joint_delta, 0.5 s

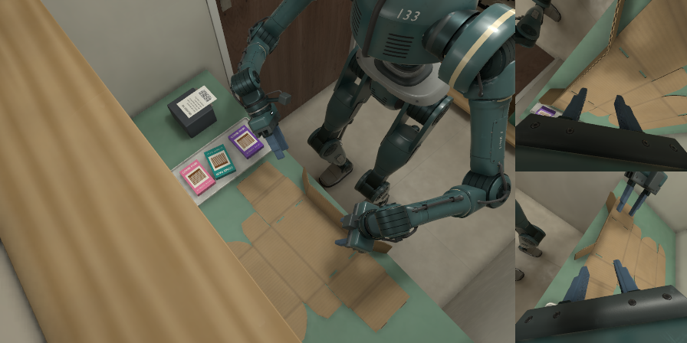R joints 33 24 -36 107 69 -80 94, 435 -10 160, 7 71 -70, 67 49 56, 45. L joints 19 37 -11 105 60 -96 -34, 459 256 104, 19 -37 -91, 84 53 -5, 51. Torso joints 440. Base. Camera 732 394 1060, -20 -40 -90, -77 63 -10

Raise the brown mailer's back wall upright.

R500500499500499500500500 L495538502468645463173500 B500500500
